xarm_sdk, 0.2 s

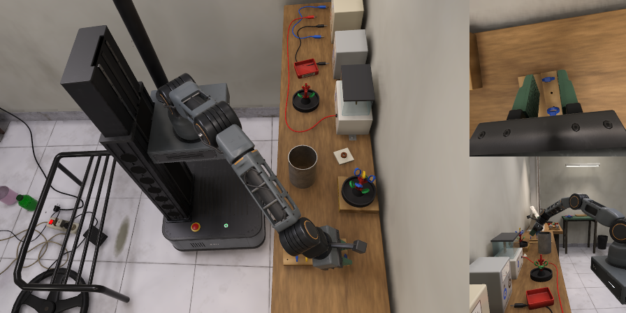R 511 -508 66, 60 -2 -80, -4 -100 0, 29. Base. Camera 376 -771 1028, -13 52 -84, 99 1 -15
arm.set_servo_cartesian([511.4, -508.5, 65.5, -179.7, -36.6, -2.5])
arm.set_gripper_position(264)
base.move(0.0, 0.0, 0.0)

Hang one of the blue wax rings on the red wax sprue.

arm.set_servo_cartesian([512.8, -508.2, 63.7, -179.7, -36.6, -2.4])
